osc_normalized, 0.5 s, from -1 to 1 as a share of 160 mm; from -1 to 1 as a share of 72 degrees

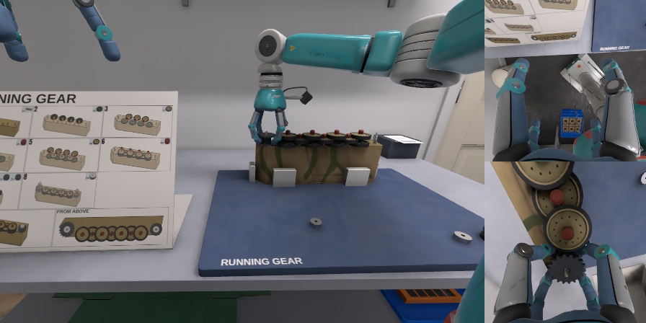R 483 -472 942, 0 1 -100, 24 97 1, 43, tips 0 -28 122, 26 0 122, 0 29 122, -27 0 121. L 415 -52 1112, 0 0 -100, 0 -100 0, 126, tips 0 73 123, 73 0 123, 0 -73 123, -73 0 123. Base. Head -43 21. Camera 145 -63 1078, 68 -64 -36, -68 -73 0

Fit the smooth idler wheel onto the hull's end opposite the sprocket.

[0.000, 0.003, 0.029, 0.000, 0.000, 0.000, 0.06, 0.000, -0.002, 0.005, 0.013, 0.000, 0.004, 0.000, -0.015, 0.003, 0.006, 0.000, 0.006, 0.000, 0.000, 0.000, 0.000, 0.000, 0.000, -1.00, 0.000, 0.000, 0.000, 0.000, 0.000, 0.000, 0.000, 0.000, 0.000, 0.000, 0.000, 0.000, 0.000, 0.000, 0.000, 0.000, 0.000]
